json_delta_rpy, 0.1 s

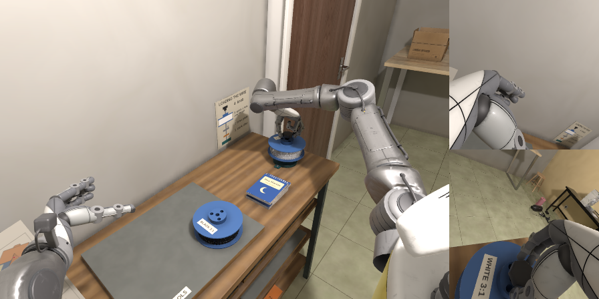R 464 -740 1000, -1 0 -100, -90 -43 1, 42, tips 14 20 134, 26 78 135, 7 79 135, -11 47 60. L 645 35 1234, -13 -96 -26, -99 13 0, 104, tips 9 10 133, 25 -112 135, 7 -113 135, -11 -113 131. Base. Camera 245 308 1599, 38 -75 -54, -90 -42 -4

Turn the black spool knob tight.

{"right": {"position": {"x": 0.3, "y": -0.5, "z": -0.2}, "rotation": {"roll": 0.1, "pitch": -0.1, "yaw": 11.5}, "grip": 0.50, "thumb": {"thumb_x": -0.5, "thumb_y": -1.9, "thumb_z": -0.2}, "index": {"index_x": 0.0, "index_y": 1.9, "index_z": 0.1}, "middle": {"middle_x": 0.0, "middle_y": 1.5, "middle_z": 0.1}, "ring": {"ring_x": 0.0, "ring_y": -1.5, "ring_z": 3.0}}, "left": {"position": {"x": -0.3, "y": 0.2, "z": 0.1}}}
